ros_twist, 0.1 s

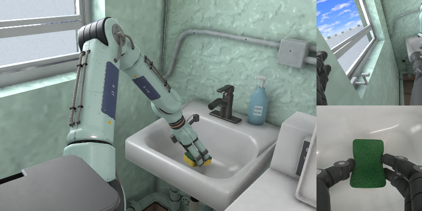R 303 -804 787, -13 -49 -86, -98 19 4, 47, tips 0 -36 177, 15 32 178, -15 34 178. L 468 70 1256, 49 -87 -7, -85 -45 -28, 152, tips 0 92 177, 15 -91 178, -15 -91 178. Camera -397 -2 1440, 70 -60 -39, -64 -77 4

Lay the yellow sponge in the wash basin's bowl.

right_twist: {linear: {x: 0.004, y: -0.026, z: -0.090}, angular: {x: 0.03, y: -0.01, z: -0.06}}
right_gripper: {position: 0.032}
right_thumb: {thumb_x: 0.000, thumb_y: 0.000, thumb_z: 0.000}
right_index: {index_x: 0.000, index_y: 0.000, index_z: 0.000}
right_middle: {middle_x: 0.000, middle_y: 0.000, middle_z: 0.000}
left_twist: {linear: {x: 0.000, y: 0.000, z: 0.000}, angular: {x: 0.00, y: 0.00, z: 0.00}}
left_gripper: {position: 0.152}
left_thumb: {thumb_x: 0.000, thumb_y: 0.000, thumb_z: 0.000}
left_index: {index_x: 0.000, index_y: 0.000, index_z: 0.000}
left_middle: {middle_x: 0.000, middle_y: 0.000, middle_z: 0.000}
